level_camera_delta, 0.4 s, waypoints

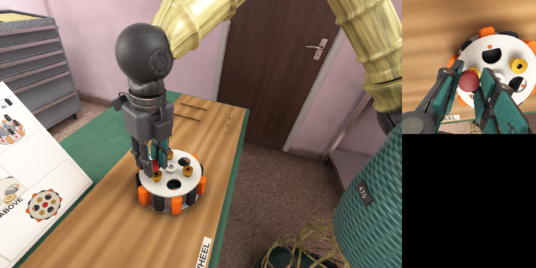R -78 322 309, -1 100 0, 68 1 73, 27. Camera 463, 6 60 80, 99 -10 0

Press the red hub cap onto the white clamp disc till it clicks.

R537516537500501499474
